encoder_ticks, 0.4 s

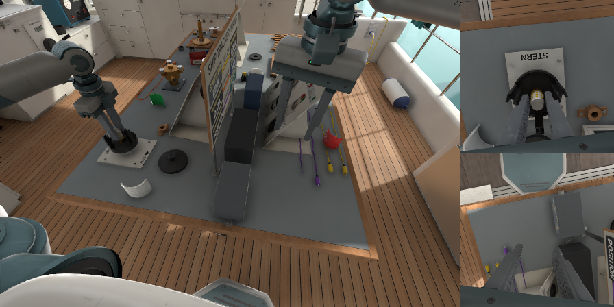R joints 106 19 -80 112 -71 97 -72, 469 -9 293, 1 1 -100, 21 98 2, 54. L joints 61 81 -59 105 86 -93 -57, 486 557 99, 0 0 -100, 98 18 0, 29. Torso joints 657. Base. Camera 126 24 579, 62 20 -76, 31 -95 0
3255,2260,1139,3319,1243,3155,1225,54,2738,2967,1379,3244,3028,988,1403,29,657,0,0,2048

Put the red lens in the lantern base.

3262,2338,1101,3238,1201,3133,1440,29,2763,2966,1396,3244,3042,948,1403,29,658,0,0,2048
